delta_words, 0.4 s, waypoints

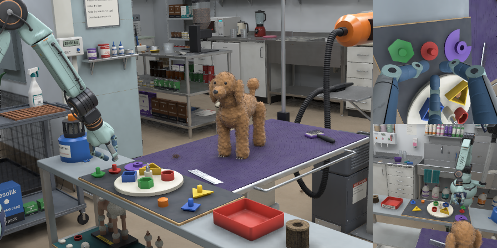R -290 513 1667, 22 87 43, 97 -25 0, 20, tips 0 -19 145, 15 9 144, -15 9 144. Base. Camera 597, -1 24 97, 100 5 0

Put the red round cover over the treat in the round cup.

R left 10 down 2 away 11 ccw 1 open 13t500495502i506503503m494503503 B500500500
